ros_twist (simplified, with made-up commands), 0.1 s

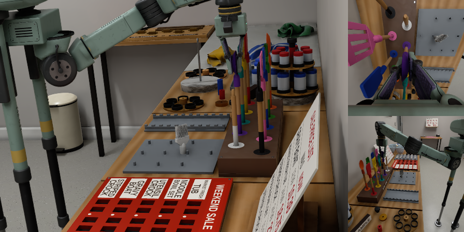R 793 -147 259, 3 -1 -100, -99 11 -4, 10. Base. Camera 816 -1772 655, -12 94 -31, 99 10 -8

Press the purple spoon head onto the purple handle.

twist: {linear: {x: 0.000, y: 0.000, z: 0.000}, angular: {x: 0.00, y: 0.00, z: 0.00}}
gripper: {position: 0.000}
cmd_vel: {linear: {x: 0.000, y: 0.000}, angular: {z: 0.00}}
